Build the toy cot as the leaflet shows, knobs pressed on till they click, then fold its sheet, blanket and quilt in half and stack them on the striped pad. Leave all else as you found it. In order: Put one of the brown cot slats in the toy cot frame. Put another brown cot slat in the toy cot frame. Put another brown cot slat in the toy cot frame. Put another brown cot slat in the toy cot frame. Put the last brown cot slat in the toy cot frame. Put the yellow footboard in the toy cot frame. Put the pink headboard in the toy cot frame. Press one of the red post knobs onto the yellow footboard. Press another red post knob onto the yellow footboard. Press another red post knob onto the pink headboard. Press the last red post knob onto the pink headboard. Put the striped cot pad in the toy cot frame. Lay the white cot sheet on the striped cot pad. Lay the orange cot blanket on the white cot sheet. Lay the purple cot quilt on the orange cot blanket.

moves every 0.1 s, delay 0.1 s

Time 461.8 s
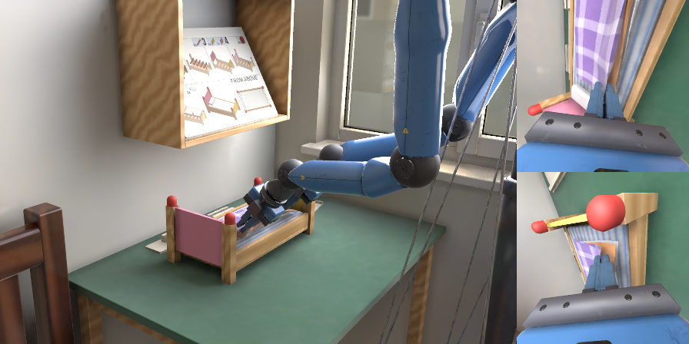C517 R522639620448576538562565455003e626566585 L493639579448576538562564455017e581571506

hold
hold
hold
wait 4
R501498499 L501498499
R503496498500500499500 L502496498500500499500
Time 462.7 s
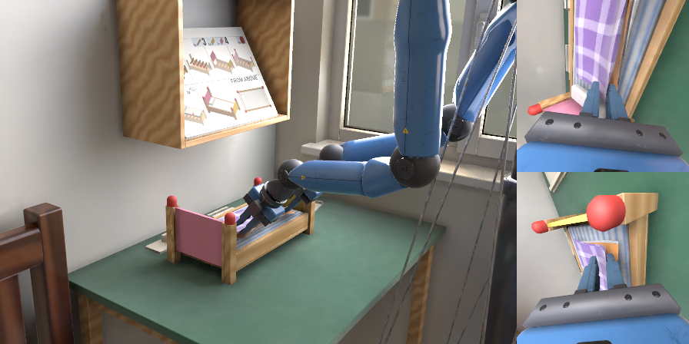C517 R522639620448576538562565455018e627566584 L493639579448576538562564455017e581571506

R504495496 L504494497
R505493496499500500500 L506493496
R507491495499500499500 L507492495499500499500
R508490495 L507490494
R507490494499500499500 L508489494
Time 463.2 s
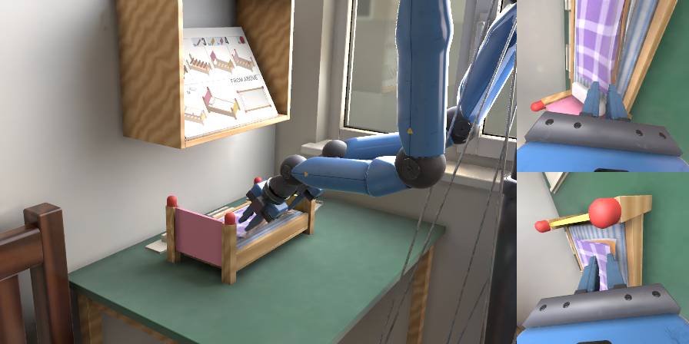C517 R526635618449577537563563455018e632568583 L496635577449578537563563454017e584571503

R507490494 L508490494499500499500
R507489494 L507490495
R508491494499500499500 L507491495
R504494497 L505494496
L501498499
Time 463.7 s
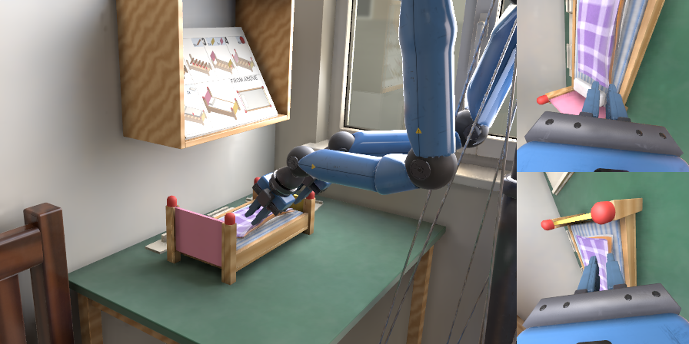C517 R529630615450579536564562454018e636569582 L500630574450578536563562454017e588570500

R500500500
hold
R500500500500500500540 L500500500500500499490
R503498499500500499540 L501499502
R507496497500500499540 L502499504499500499500
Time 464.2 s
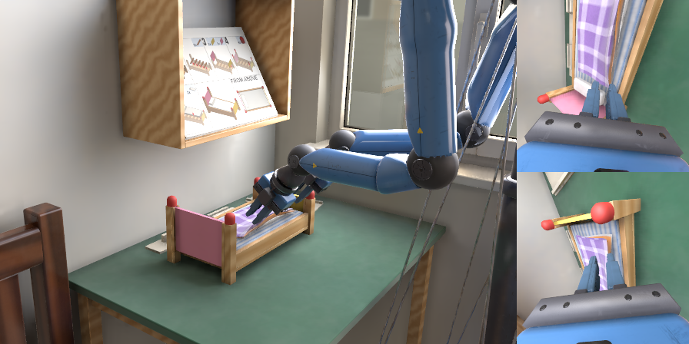C517 R529630615450579536564561454018e637569582 L500630574450579536564562454016e587570500

R511494495499500498540 L504499506
R514492494498500498540 L505499509499500499500
R517490493497500497540 L505498511498500498500
R519489493497500496540 L505498513498500497500
R521489493497501496528 L506499513498500498500
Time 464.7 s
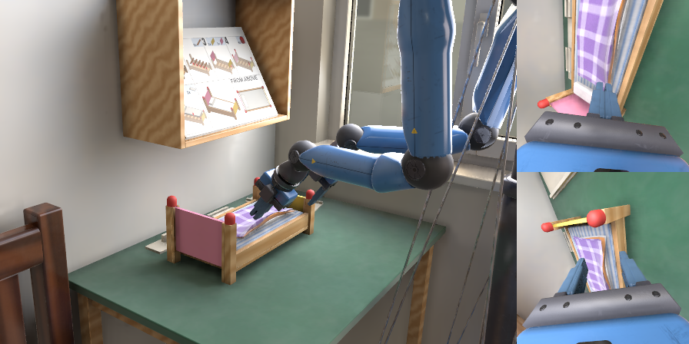C517 R537625612454582533567557452073e644571581 L502629579453581534566559453003e584571502

R521489493497501496500 L506499513498500498500
R521490493496501497500 L506499513499500497500
R522491494496502497500 L505500514499500497500
R523491495496503496500 L505500514498500498500
R523492496496504496500 L506501514498500498500
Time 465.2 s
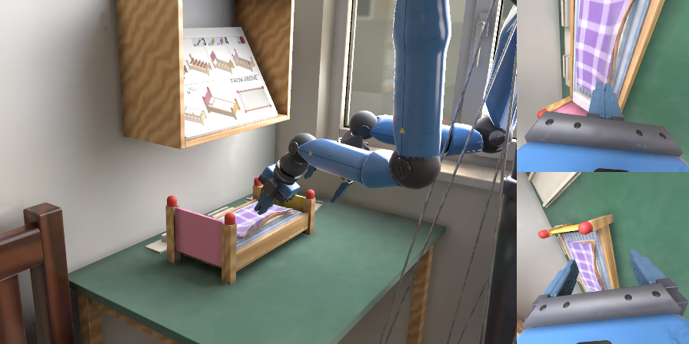C517 R549620609461587529569549446094e652572580 L505629587456584532568554451003e579572506

R523493496495505497500 L506502514498500497500
R524493496495505497500 L505502514498500497500
R524493497495505496500 L505502514498500497500
R524494497495505496500 L505502515498500497500
R525494497495505497500 L505502514498500498500
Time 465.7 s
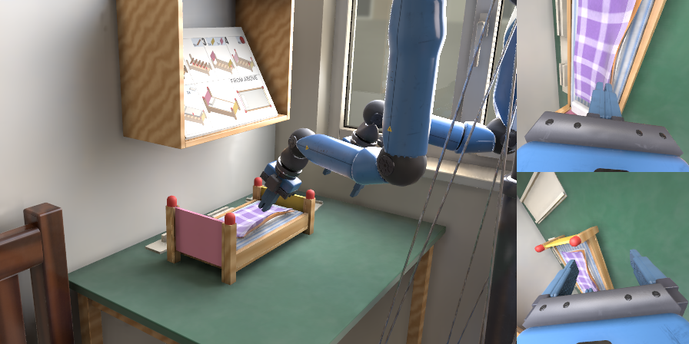C517 R563616607469592524567539436094e660572578 L507630595461587528571548449003e574572512

R524493497495505497500 L505502514499501498500
R522494497495505496500 L505503513499500497500
R519494498495505497500 L504501512498500498500
R516495498496504498500 L503501510498500498500
R513497498497503498500 L502501508
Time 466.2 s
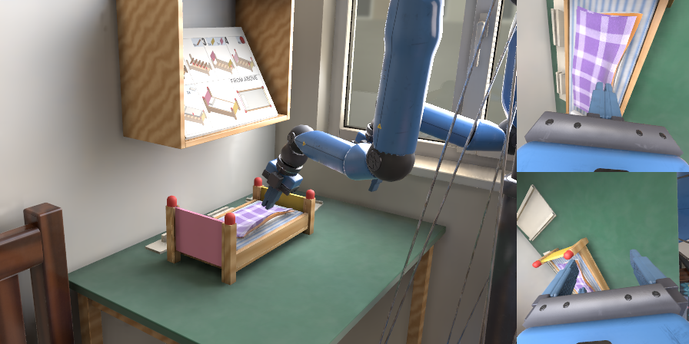C517 R576612606477596517562528426094e666572577 L510632603465590525573543447003e570572519

R510498499498502498500 L502501505500500499500
R507498499 L502500504
R503498499499501499500
hold
R500500500500500500500
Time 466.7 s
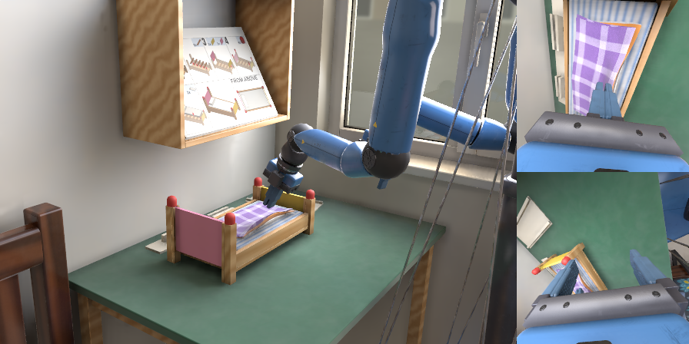C517 R579611605479597515560525424094e667572576 L510632604465590525574543447003e569572520

hold
L500500500
L500502500
L500504500
L500505500
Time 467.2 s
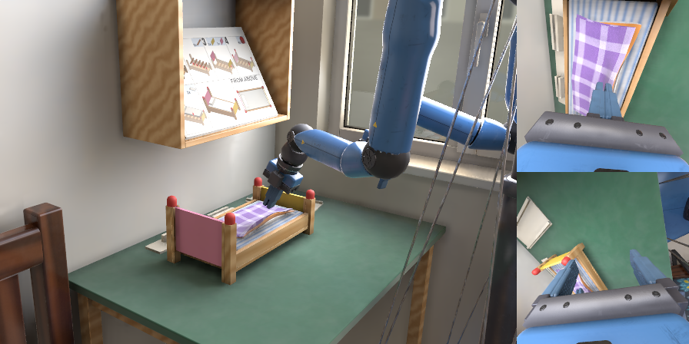C517 R579611606479597515560525424094e667572576 L510633604465590525574543447003e569572520

L500505500
L500504500
L500504500
L500505500
L500505499
